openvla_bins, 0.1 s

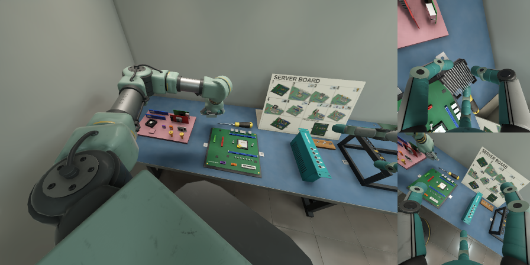R 367 -1 272, -6 -20 98, 99 8 7, 142, tips 0 -82 147, 71 41 147, -71 41 147. L 68 -125 718, -3 14 99, -2 -99 14, 47, tips 0 24 143, 33 -11 145, -33 -12 146. Base. Head 38 48. Camera 576, 0 -66 -75

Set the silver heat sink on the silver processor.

128 128 128 128 128 128 255 128 128 128 128 128 128 128 128 128 143 138 118 126 131 132 57 128 128 128 128 128 128 128 128 128 128 128 128 128 128
